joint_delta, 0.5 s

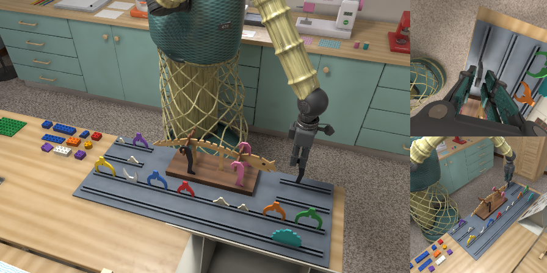R joints 125 -7 11 87 -8 -38 -27, 827 -60 135, 0 0 -100, 71 -71 0, 22. Torso joints 649. Base. Camera 1408 -691 935, -68 33 -66, 45 89 -1

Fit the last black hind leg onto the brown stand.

R500500500501500501500478 B500500500
